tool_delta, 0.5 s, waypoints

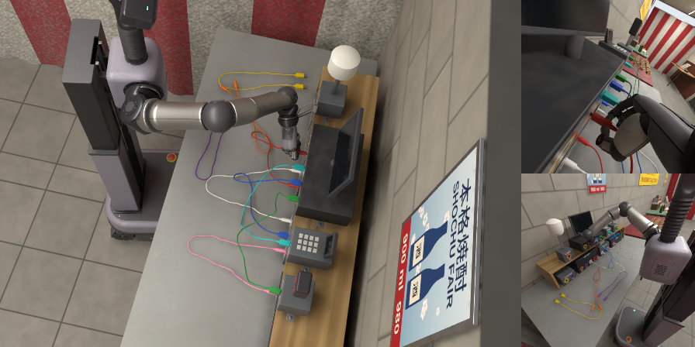R 237 1593 812, 38 92 -10, -25 0 -97, 1, tips 14 30 89, 15 48 91, 6 38 52, -9 36 47. Base. Camera 1816, 6 91 42, 100 -7 0

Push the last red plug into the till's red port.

R507497502500500500499t506525481i506475479m500500499r500501500 B500500500
